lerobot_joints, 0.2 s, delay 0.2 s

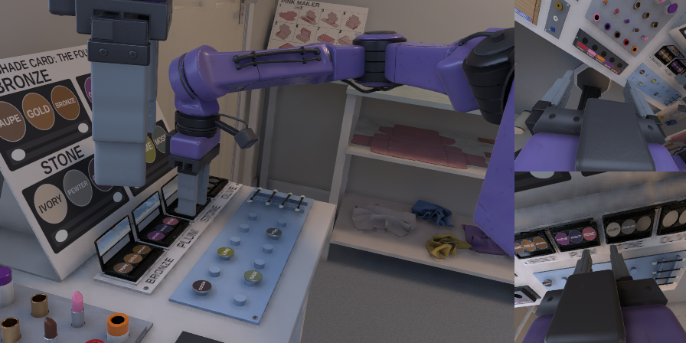R joints 53 80 120 106 -66 -103 79, 453 -419 45, 0 -1 -100, -39 -92 1, 36. L joints 146 -5 38 72 11 -93 67, 513 0 294, 0 0 -100, 0 -100 0, 94. Torso joints 623. Base. Camera 480 336 409, -16 -92 -37, -99 13 10
{"right_j1.pos": 53.0, "right_j2.pos": 80.4, "right_j3.pos": 119.8, "right_j4.pos": 105.9, "right_j5.pos": -65.6, "right_j6.pos": -102.9, "right_j7.pos": 79.4, "right_grip.pos": 38, "left_j1.pos": 146.2, "left_j2.pos": -4.9, "left_j3.pos": 38.3, "left_j4.pos": 72.4, "left_j5.pos": 10.7, "left_j6.pos": -93.3, "left_j7.pos": 66.9, "left_grip.pos": 100, "t1.pos": 623.3, "forward.pos": 0.0, "left.pos": 0.0, "turn_left.pos": 0.0}

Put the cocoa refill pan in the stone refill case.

{"right_j1.pos": 53.5, "right_j2.pos": 69.5, "right_j3.pos": 120.0, "right_j4.pos": 115.8, "right_j5.pos": -67.0, "right_j6.pos": -111.1, "right_j7.pos": 99.0, "right_grip.pos": 38, "left_j1.pos": 146.2, "left_j2.pos": -4.9, "left_j3.pos": 38.3, "left_j4.pos": 72.5, "left_j5.pos": 10.6, "left_j6.pos": -93.1, "left_j7.pos": 66.8, "left_grip.pos": 100, "t1.pos": 623.8, "forward.pos": 0.1, "left.pos": 0.0, "turn_left.pos": 0.0}
